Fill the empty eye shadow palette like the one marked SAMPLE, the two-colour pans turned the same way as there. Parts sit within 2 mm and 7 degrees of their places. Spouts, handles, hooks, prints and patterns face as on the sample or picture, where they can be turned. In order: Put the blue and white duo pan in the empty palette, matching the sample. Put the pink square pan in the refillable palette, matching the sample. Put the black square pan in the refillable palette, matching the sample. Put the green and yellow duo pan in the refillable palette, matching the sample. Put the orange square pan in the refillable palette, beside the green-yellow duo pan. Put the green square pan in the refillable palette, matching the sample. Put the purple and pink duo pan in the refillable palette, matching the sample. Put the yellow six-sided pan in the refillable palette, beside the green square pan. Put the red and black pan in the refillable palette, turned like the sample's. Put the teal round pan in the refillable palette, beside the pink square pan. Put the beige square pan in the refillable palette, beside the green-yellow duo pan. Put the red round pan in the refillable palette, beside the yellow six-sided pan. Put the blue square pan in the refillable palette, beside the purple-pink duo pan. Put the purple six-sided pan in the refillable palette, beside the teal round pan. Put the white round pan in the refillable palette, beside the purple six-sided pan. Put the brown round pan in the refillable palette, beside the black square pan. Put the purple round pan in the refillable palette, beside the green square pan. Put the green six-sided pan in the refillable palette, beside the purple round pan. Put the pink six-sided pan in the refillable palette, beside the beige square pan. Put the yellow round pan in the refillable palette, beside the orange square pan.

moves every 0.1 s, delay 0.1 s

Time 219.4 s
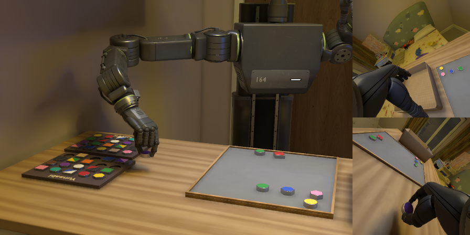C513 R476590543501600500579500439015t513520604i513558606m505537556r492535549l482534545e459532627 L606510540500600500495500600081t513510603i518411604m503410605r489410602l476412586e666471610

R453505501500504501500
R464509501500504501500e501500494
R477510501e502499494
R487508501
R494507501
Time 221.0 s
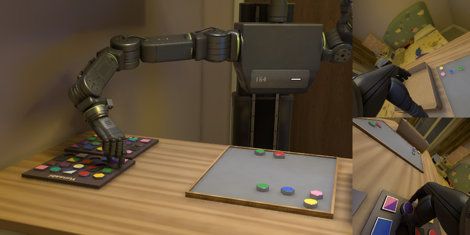C513 R461597543500600500576500435015t513520604i513558606m505537556r492535549l482534545e460533624 L606510540500600500495500600081t513510603i518411604m503410605r489410602l476412586e666470610

hold
hold
hold
Rt501503500i500497499
Rt500501500i501500500
Rt500499500i500501500
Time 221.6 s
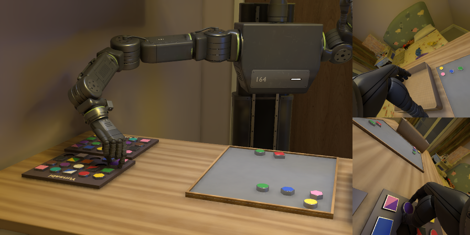C513 R461598543500600500576500435015t514520604i513558605m505537556r492535549l482534545e460533624 L606510540500600500495500600081t513510603i518411604m503410605r489410602l476412586e666470610

Rt500499500i500502500
Rt500498500i500503500
Rt500498500i500504500
hold
Rt500500499i500504501
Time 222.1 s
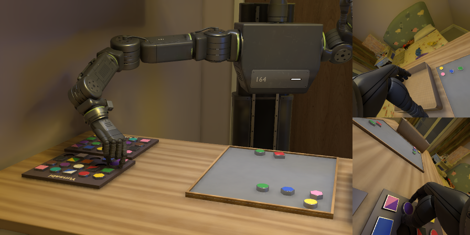C513 R461598543500600500576500435019t513517604i513560605m505537556r492535549l482534545e460533624 L606510540500600500495500600081t513510603i518411604m503410605r489410602l476412586e666470610

R501498501t500501500
R501496501
R500493501i500502500
R500488501m500500501r500500501l500500501
R503483502499499500500t500498500i500501499m500499504r500499503l500500502
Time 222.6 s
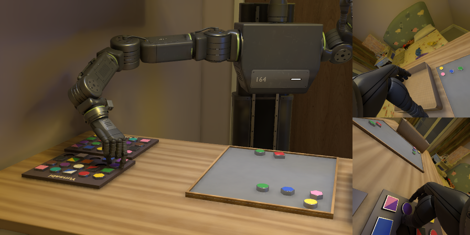C513 R461597543500600501576500435020t513518604i513564606m505537556r492535549l482534545e460532625 L606510540500600500495500600081t513510603i518411604m503410605r489410602l476412586e666470610

R508480503499496500500t499497500m500500505r500499504l500500502
R518481507500492500500i499500499m500500504r500499504
R530486511500488500500m500500503l500500501
R543491514500486500500i500499500r500500502l500499503
R553495518500484500500
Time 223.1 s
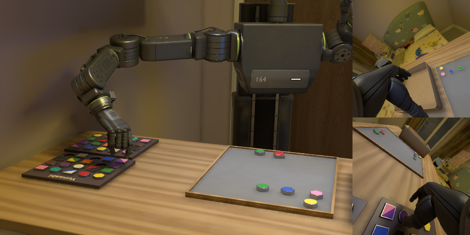C513 R467590545500600500582500442023t513515604i512564605m505537562r492534554l482534547e459531628 L606510540500600500495500600081t513510603i518411604m503410605r489410602l476412586e666470610

R561497520500483500500l500499502
R565498522500483500500
R566499522500483499500
R566499523500483499500
R567500523501483499500
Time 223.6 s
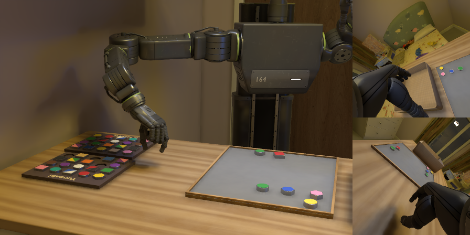C513 R491589553499600499593501463022t513515604i513563605m505537562r492534555l482533550e459531631 L606510540500600500495500600081t513510603i518411604m503410605r489410602l476412586e666470610

R567500523501483499500
R567499522501483499500
R567499522500483499500e505500478
R567499522500483499500e507499474
R567499522500483499500
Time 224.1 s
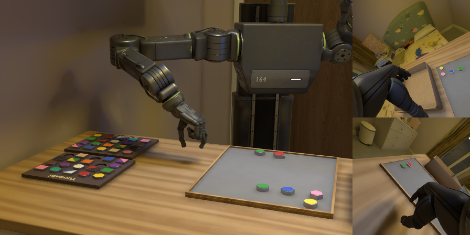C513 R518589561500600500599500485022t513515604i513563605m505537562r492534555l482533550e460531624 L606510540500600500495500600081t513510603i518411604m503410605r489410602l476412586e666470610

R566499523500483500500
R566499523500483500500
R565501523500483500500
R564502522500483499500e525502455
R557505519500484499500
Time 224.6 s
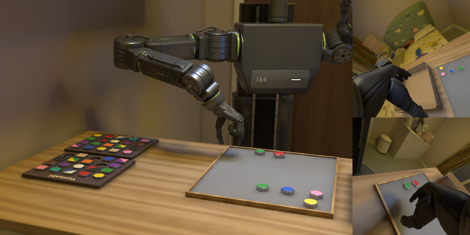C513 R547590570499600500599501512022t513515604i513563605m505537562r492534555l482533550e467532609 L606510540500600500495500600081t513510603i518411604m503410605r489410602l476412586e666470610

R549508517500485499500
R537511513500487499500
R525510509500490499500
R514508505
R507506503500497500500
